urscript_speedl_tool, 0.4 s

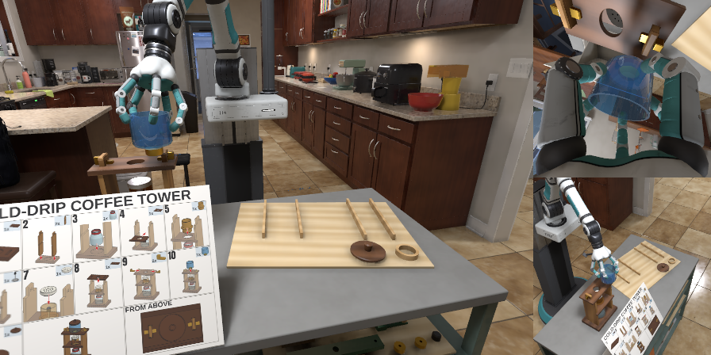R -267 139 692, -8 88 -46, 88 -15 -45, 84, tips 0 -48 146, 52 -16 146, 29 40 146, -30 43 146, -49 -16 146. Base. Camera 502, -1 37 93, 100 2 0

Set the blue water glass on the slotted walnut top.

speedl(in_tool([-0.006, -0.149, 0.006, 0.11, 0.04, 0.20]), a=5)
rq_move(144)
set_thumb([0.000, 0.000, 0.000])
set_index([0.000, 0.000, 0.000])
set_middle([0.000, 0.000, 0.000])
set_ring([0.000, 0.000, 0.000])
set_little([0.000, 0.000, 0.000])
set_base([0.000, 0.000, 0.000])
